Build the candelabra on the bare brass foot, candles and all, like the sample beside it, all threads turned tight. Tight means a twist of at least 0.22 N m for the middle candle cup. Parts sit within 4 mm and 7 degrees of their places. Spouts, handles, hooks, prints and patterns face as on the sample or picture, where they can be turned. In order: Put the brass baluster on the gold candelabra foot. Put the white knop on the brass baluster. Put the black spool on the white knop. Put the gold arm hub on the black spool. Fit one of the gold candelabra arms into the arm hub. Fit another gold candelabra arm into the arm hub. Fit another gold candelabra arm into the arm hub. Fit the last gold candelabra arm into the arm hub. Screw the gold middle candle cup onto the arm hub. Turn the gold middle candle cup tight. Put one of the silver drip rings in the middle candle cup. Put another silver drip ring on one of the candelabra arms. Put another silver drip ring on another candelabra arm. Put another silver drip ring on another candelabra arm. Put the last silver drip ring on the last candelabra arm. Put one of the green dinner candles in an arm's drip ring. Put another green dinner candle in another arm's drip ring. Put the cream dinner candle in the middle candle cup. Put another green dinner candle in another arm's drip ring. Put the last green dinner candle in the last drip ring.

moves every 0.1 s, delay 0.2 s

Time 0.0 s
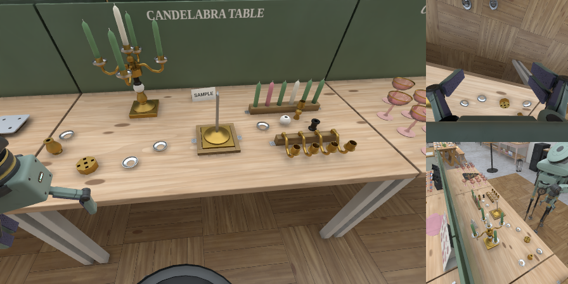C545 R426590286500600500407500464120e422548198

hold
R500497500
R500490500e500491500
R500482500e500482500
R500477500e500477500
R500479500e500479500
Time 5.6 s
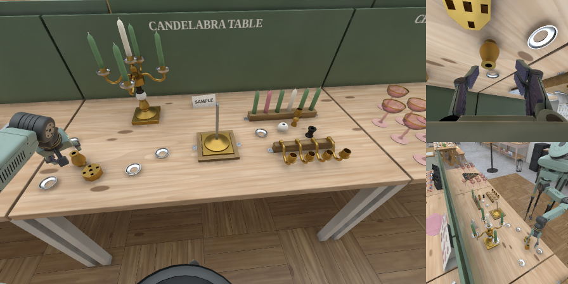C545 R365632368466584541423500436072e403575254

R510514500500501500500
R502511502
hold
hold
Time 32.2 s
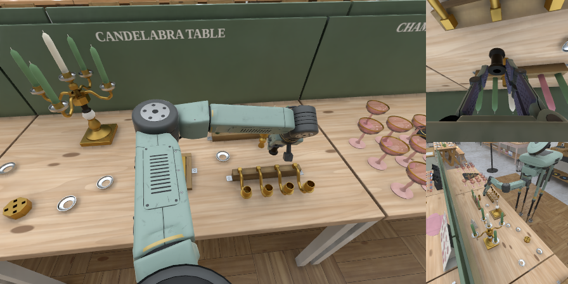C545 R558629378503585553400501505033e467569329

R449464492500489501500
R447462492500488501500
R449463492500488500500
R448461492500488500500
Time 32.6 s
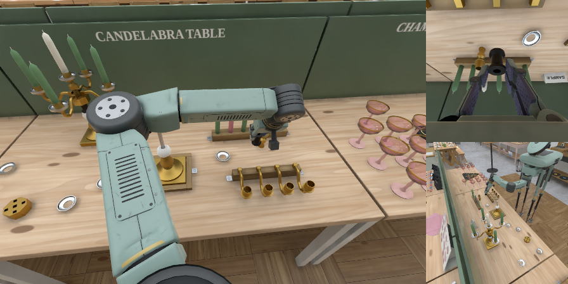C545 R537613375495585553400501490033e452561322

R449461492500488500500e472484473
R449460492500488501500e473485472
R448462492499488501500e475486471
R448464492499488501500e475487470
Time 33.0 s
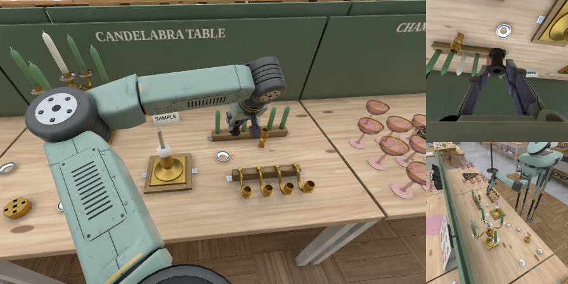C545 R516597371487585552403501474033e439553311

R445467492500488500500
R442469491500488500500
R441475491500488501500
R441480491500487501500
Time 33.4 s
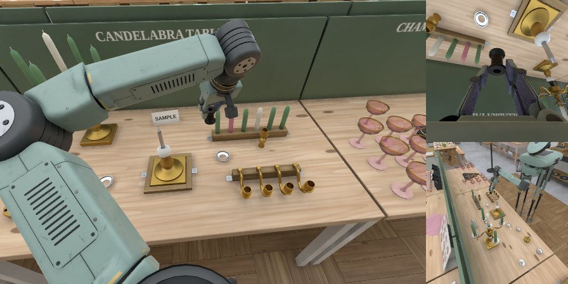C545 R495583368479585548409501459033e428548298

R441488491500487501500e480503469
R443498491500488500500
R456508493500491500500
R475514496500495501500
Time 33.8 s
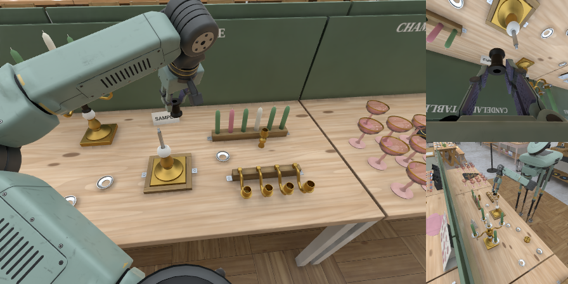C545 R470574364470585544418500443033e419547284

R490514498500498501500
hold
hold
hold
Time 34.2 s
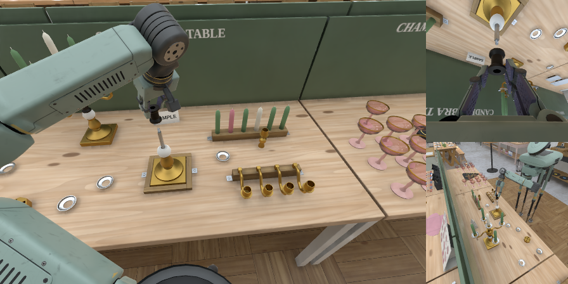C545 R457579362466585541423500436033e414550277

hold
hold
R500501500
R500502500
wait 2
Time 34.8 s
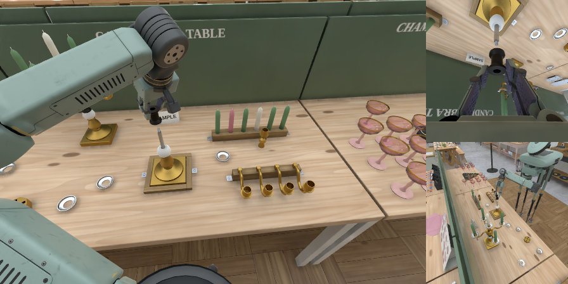C545 R457579362466585541423500436033e414551277

hold
R502507499
R503515499501500500500
R502519499501500501500
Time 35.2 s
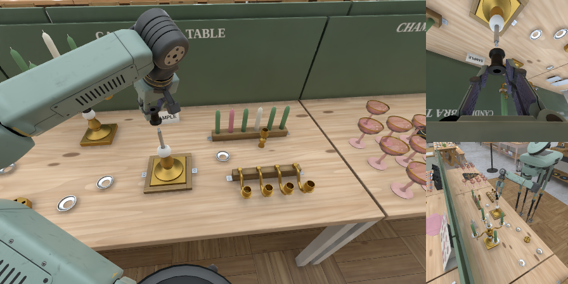C545 R457580362466585541423500436033e414551277

R501518499
R500516500
R500517500
R500522500
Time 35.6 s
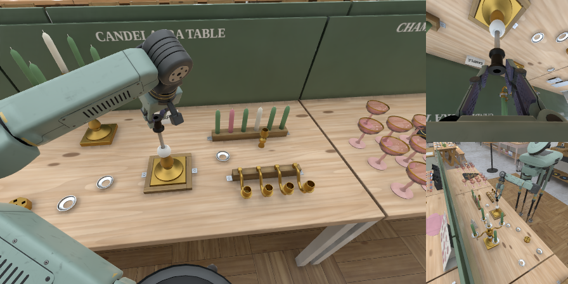C545 R458588362465584542423500436033e413553277

R500528499e496516501
R500532499
R501532500
R501524499
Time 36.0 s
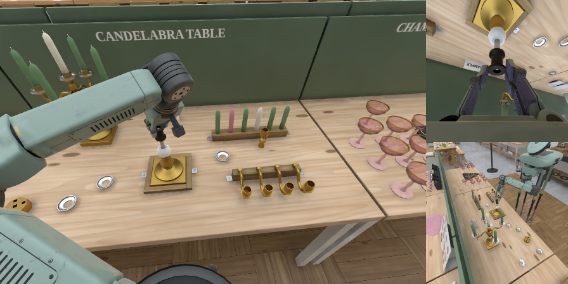C545 R458598362465584542423500436033e412558277

R501516499
R501507499
hold
hold
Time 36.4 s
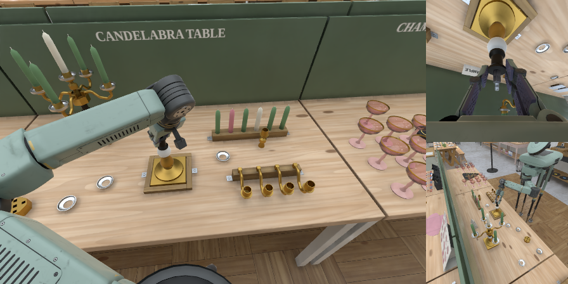C545 R458607362465584542423500436033e411563277

R500500500500500500500
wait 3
R500500500500500500540
R500500500500500500540
R500500500500500500540
R500500500500500500540
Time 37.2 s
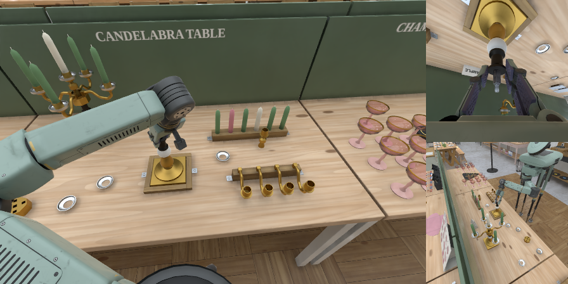C545 R458607362465584542423500436035e411563277

R500500500500500500537
hold
hold
hold
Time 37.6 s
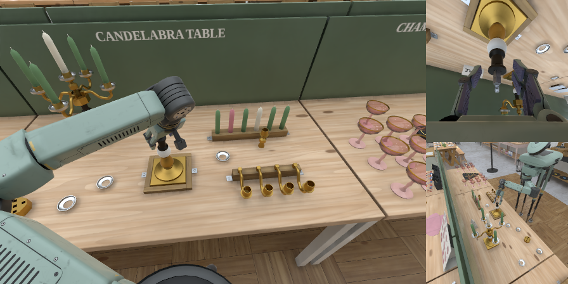C545 R458607362465584542423500436066e411563277

R500499500
R504495495
R509490490
R513486485
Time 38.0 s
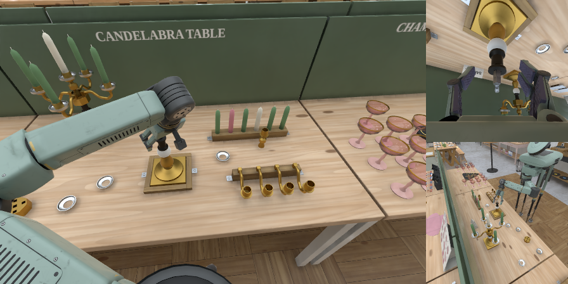C545 R458607362465584542423500436086e411563277

R514484482499500499500
R504483476498498498500e499481485
R490485470497496498500e495478470
R471491467496493496500e489490457
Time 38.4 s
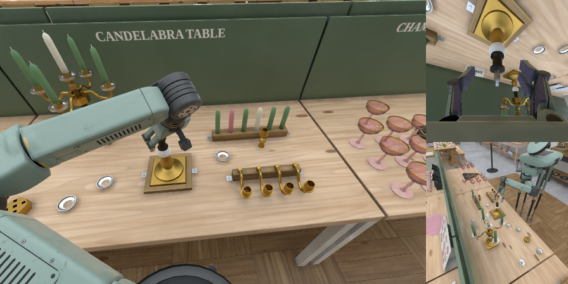C545 R462602356465584542423500436086e411560277

R455498468495491495500e485507449
R443505473494490494500
R440509477494490494500
R440512482494491494500
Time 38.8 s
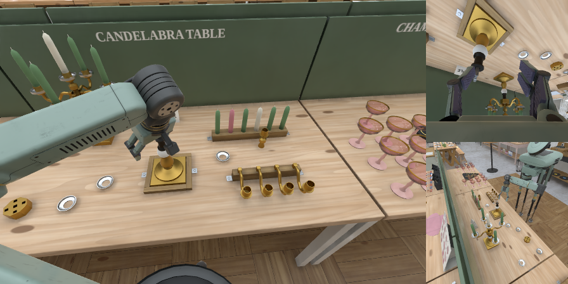C545 R452598343466588535429501430086e407556261

R440513485494491494500
R439515488495490494500
R440517491496490494500e498517481
R440518493496490495500e498516488
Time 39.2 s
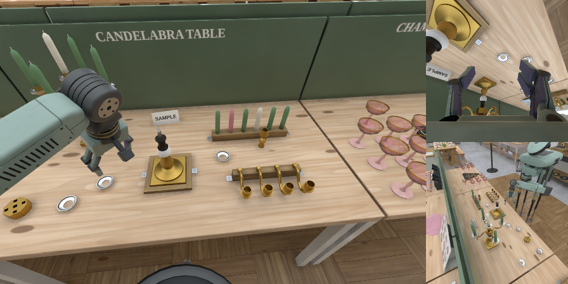C545 R427603335471593523439500421086e404563242

R438519494496490494500e499513494
R440519495496491494500e499511499
R440520496496491494500
R439521496497491494500
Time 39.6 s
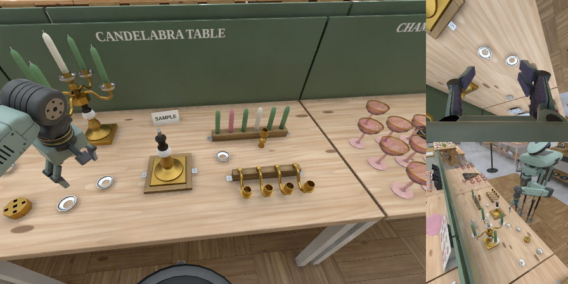C545 R402610332478597513451501413086e403570236

R440520495497491495500
R440521494498491495500
R441521495498491495500
R440522494498491494500
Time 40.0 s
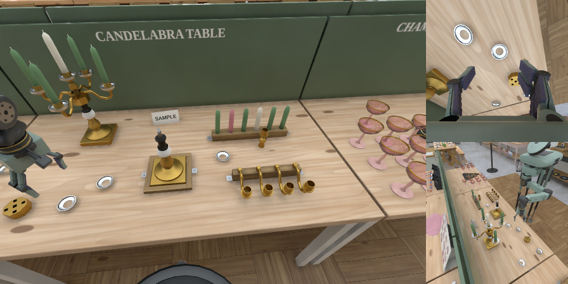C545 R376618329487599505463500407086e403574239

R442524493498492495500
R448527494499493496500
R454529495499494496500
R467528497499495498500
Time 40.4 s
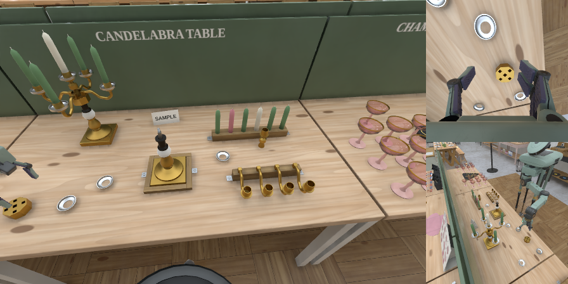C545 R352628326496600501474500403086e403577250

R481524499499497500500
R492515500
hold
hold
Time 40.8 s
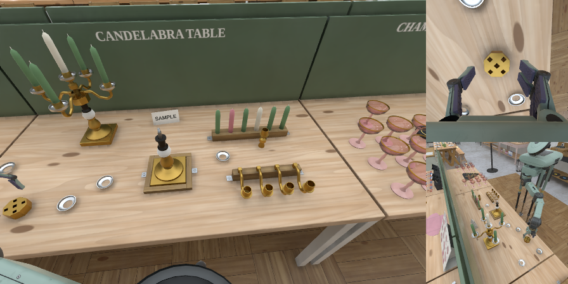C545 R338639324502600500481500402086e405581265

hold
R500500501
R500502501
R500508501
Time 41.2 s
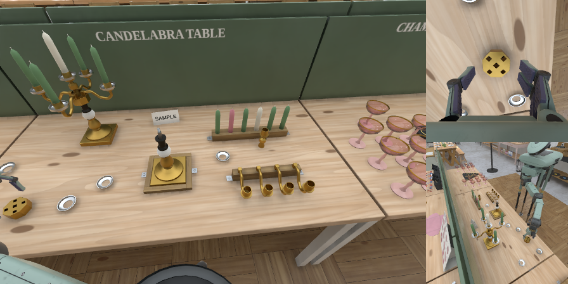C545 R337641324500600500481500402086e405581265

R500514502
R500520502
R500521502
R500519501
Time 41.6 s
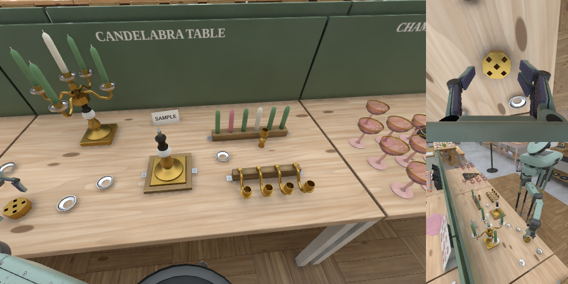C545 R337644325500600500481500402086e405583266

R500513500
R500507500
hold
hold
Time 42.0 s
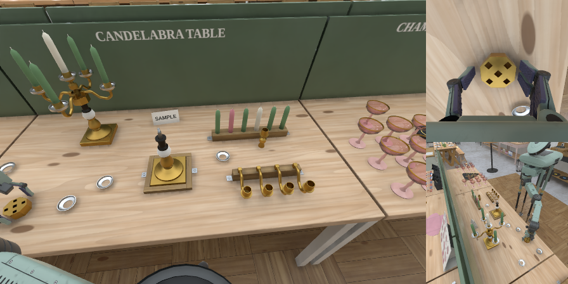C545 R337651325500600500481500402086e406586267

R500500499501500500469
hold
hold
hold
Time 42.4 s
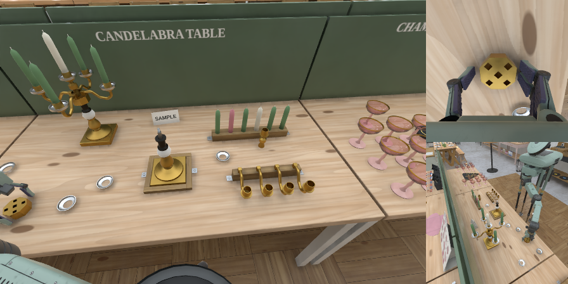C545 R337652325500600500481500402085e406587266

hold
hold
hold
hold
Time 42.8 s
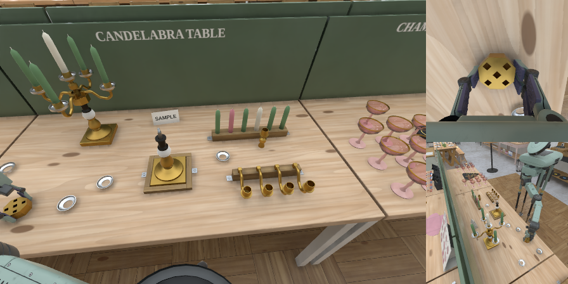C545 R337652325500600501481501402062e405587266

R500499501
R501493501
R503483501500499500500
R511469503500497500500
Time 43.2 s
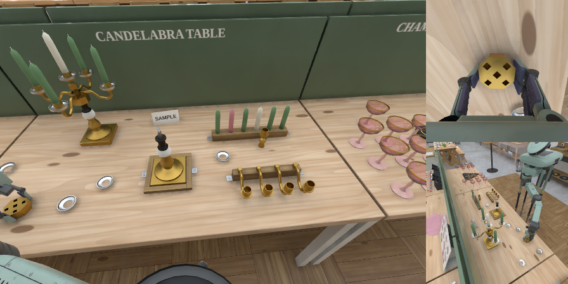C545 R337652325500600500481500402063e406587266

R523457507500494500500
R536456511500491500500
R545460514500489500500e496489478
R551463516500487499500
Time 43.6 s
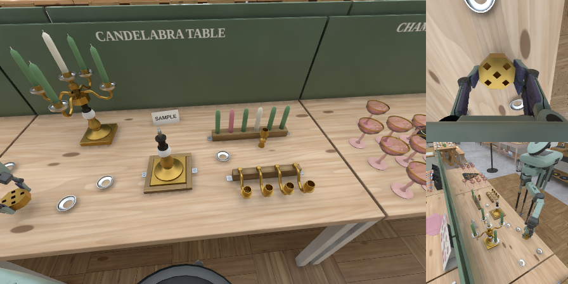C545 R344639327500600500487500401063e404582261

R552466516500486499500
R553467516500486499500
R553468516500487499500
R553466517500487499500e502476501
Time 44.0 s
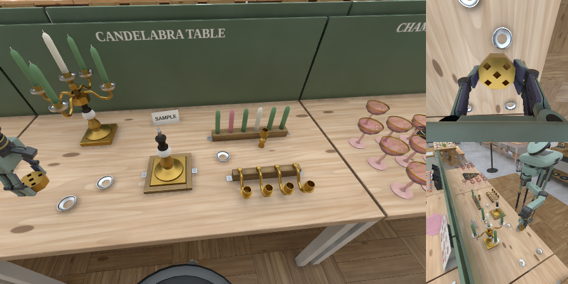C545 R364625333499600500506500400063e403577253

R553466517500486499500e503472504
R553465517500486499500e505468507
R554464518501486499500e507465509
R553464517501486499500e508467512
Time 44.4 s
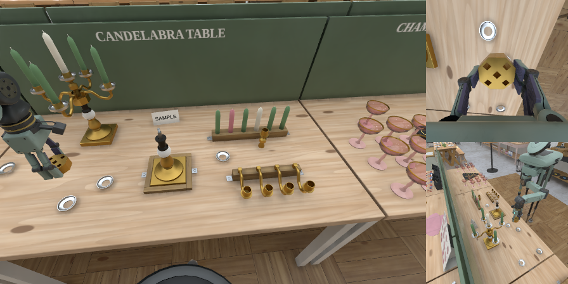C545 R386612340499600500525500403063e403569252

R552466516500486499500e509473515
R553467518500486499500
R554469518500485500500
R556472518500485500500
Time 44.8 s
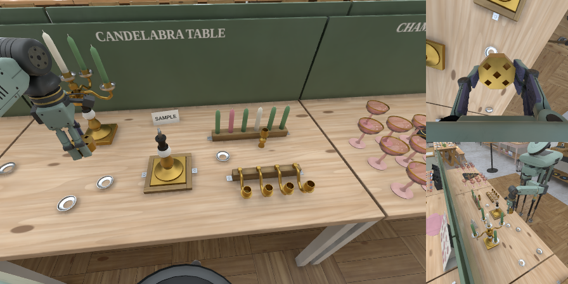C545 R408598346500600500544500410063e407556257

R558475518500486499500
R559480519501486499500e512489529
R559484519501486500500
R557493518500486500500
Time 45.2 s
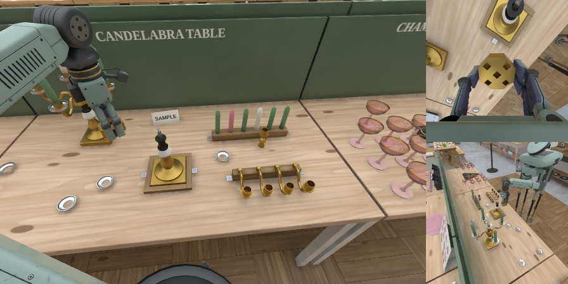C545 R431587354500600500562500421063e412547266

R552503516500487499500
R538511511501491499500
R521515506501495499500
R507512502
